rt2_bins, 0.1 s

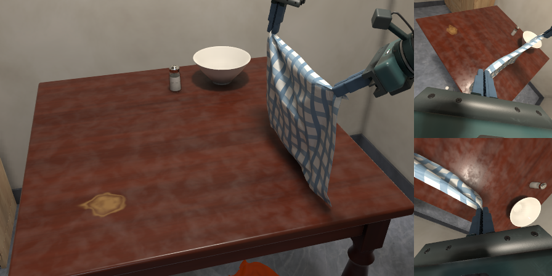R 392 -598 283, 12 -8 -99, 71 -69 14, 3. L 400 -243 293, 50 -58 -65, -72 -69 6, 2. Camera 806 380 664, -20 -80 -56, -97 24 -1

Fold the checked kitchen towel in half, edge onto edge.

0 140 128 120 132 128 128 245 140 128 121 131 126 128 246
